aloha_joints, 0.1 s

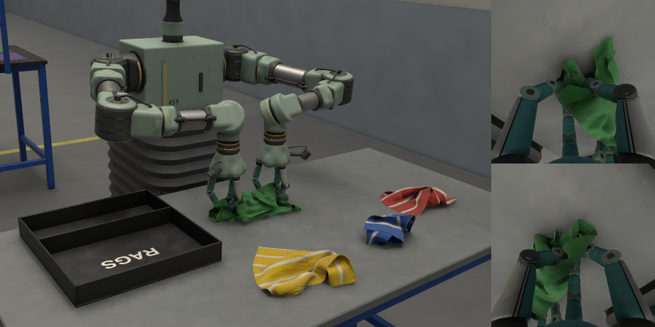R joints 86 26 -93 110 -128 104 51, 444 -76 33, 0 1 -100, -100 0 0, 2, tips 0 -14 144, 10 3 143, -1 3 142. L joints 86 26 -94 111 -127 103 52, 439 77 33, 0 0 -100, 100 0 0, 26, tips 0 27 146, 15 -9 144, -9 -16 144. Torso joints 344. Base. Camera 1580 -873 655, -75 56 -34, 59 81 4
[1.508, 0.456, -1.646, 1.929, -2.224, 1.803, 0.915, 0.18, 0.000, 0.027, 0.146, 0.015, -0.009, 0.144, -0.009, -0.016, 0.144, 1.497, 0.453, -1.629, 1.916, -2.239, 1.815, 0.897, 0.02, 0.000, -0.014, 0.144, 0.010, 0.003, 0.143, -0.001, 0.003, 0.142, 0.344, 0.000, 0.000, 0.000]

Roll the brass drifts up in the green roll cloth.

[1.510, 0.456, -1.645, 1.930, -2.222, 1.806, 0.916, 0.12, 0.000, 0.021, 0.145, 0.014, -0.008, 0.144, -0.011, -0.006, 0.144, 1.503, 0.453, -1.626, 1.917, -2.234, 1.820, 0.896, 0.00, 0.000, -0.013, 0.144, 0.008, 0.005, 0.143, 0.000, 0.000, 0.142, 0.344, 0.000, 0.000, 0.000]
